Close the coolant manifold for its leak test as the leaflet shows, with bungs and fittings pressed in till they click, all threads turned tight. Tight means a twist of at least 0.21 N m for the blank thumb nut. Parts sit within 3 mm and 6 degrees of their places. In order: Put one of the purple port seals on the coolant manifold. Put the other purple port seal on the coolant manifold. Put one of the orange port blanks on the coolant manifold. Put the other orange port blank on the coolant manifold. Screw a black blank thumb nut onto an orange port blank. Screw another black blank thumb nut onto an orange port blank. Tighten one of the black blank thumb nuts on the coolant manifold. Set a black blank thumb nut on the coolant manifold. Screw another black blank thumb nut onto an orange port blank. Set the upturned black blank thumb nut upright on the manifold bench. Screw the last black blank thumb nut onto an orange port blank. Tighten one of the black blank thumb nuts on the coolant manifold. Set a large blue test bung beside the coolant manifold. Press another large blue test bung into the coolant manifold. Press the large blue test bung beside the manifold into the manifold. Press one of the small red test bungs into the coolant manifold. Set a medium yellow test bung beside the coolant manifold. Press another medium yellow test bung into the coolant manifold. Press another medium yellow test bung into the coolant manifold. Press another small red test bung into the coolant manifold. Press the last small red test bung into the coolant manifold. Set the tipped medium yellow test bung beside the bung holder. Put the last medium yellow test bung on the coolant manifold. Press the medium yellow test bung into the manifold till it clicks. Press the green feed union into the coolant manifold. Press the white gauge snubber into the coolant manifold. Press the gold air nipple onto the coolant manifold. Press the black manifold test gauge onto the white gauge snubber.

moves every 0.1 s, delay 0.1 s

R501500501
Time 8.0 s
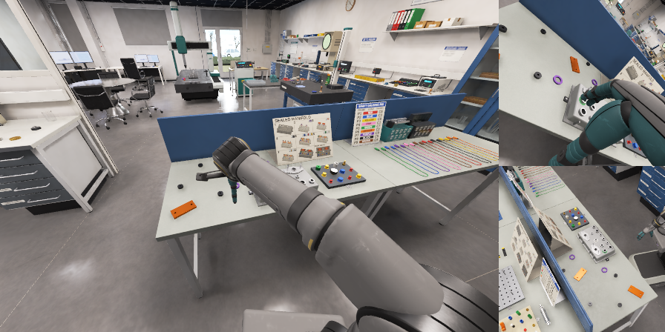C536 R492591345500600500505500600080t513490603i520589604m505590605e542550257

hold
Ri501500500
Rm501500500
Ri502500500m502500500
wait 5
B504500503
B513501509
B526502518
B539504527
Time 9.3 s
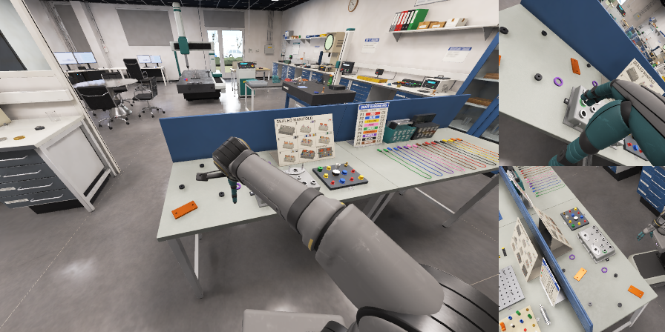C536 R492590346500600500505500600080t513490603i520589604m505590605e542550257

B551505535
B559506541
B564507545
B566508547
